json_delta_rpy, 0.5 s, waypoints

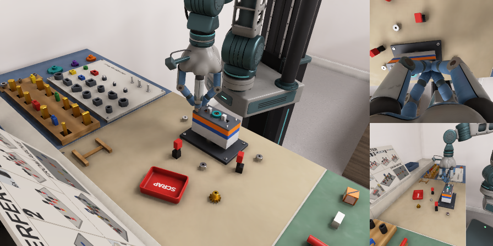R 404 282 131, 0 0 -100, -50 -87 0, 4, tips 0 -12 156, 11 0 157, 0 11 157, -12 0 157. Base. Camera 740 841 537, -38 -71 -60, -89 45 3

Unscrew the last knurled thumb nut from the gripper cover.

{"arm": {"position": {"x": -0.7, "y": 0.8, "z": -10.7}, "rotation": {"roll": -0.4, "pitch": -0.2, "yaw": 31.0}, "grip": 0.00, "thumb": {"thumb_x": 0.0, "thumb_y": 13.2, "thumb_z": -6.3}, "index": {"index_x": -19.9, "index_y": 0.0, "index_z": -12.0}, "middle": {"middle_x": 0.0, "middle_y": -19.2, "middle_z": -11.3}, "ring": {"ring_x": 19.0, "ring_y": 0.0, "ring_z": -11.0}}, "base": {"forward": 0.6, "left": 0.0, "turn_left": -0.1}}
